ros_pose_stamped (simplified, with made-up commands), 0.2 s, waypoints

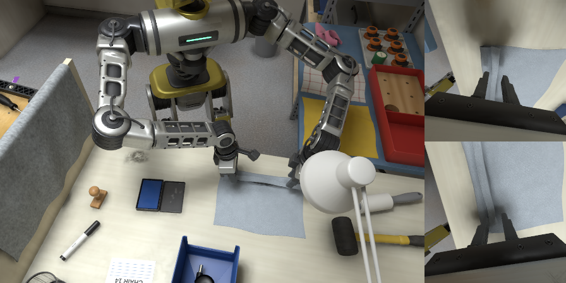R 383 39 795, 10 22 -97, 91 -42 0, 28. L 460 204 809, -12 -16 -98, 81 -59 0, 28. Base. Camera 845 -198 1632, -58 20 -79, 30 95 2
right_pose: {position: {x: 0.3826, y: 0.0388, z: 0.7945}, orientation: {x: -0.837, y: -0.534, z: -0.100, w: 0.066}}
right_gripper: {position: 0.0282}
left_pose: {position: {x: 0.4599, y: 0.2042, z: 0.8086}, orientation: {x: 0.887, y: 0.450, z: -0.090, w: 0.046}}
left_gripper: {position: 0.0280}
base: {forward: 0.0000, left: 0.0000, turn_left: 0.000}

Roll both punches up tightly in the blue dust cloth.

right_pose: {position: {x: 0.3776, y: 0.0270, z: 0.8066}, orientation: {x: -0.837, y: -0.533, z: -0.099, w: 0.065}}
left_pose: {position: {x: 0.4495, y: 0.1944, z: 0.8138}, orientation: {x: 0.943, y: 0.326, z: -0.067, w: 0.022}}
base: {forward: 0.0000, left: 0.0001, turn_left: 0.000}
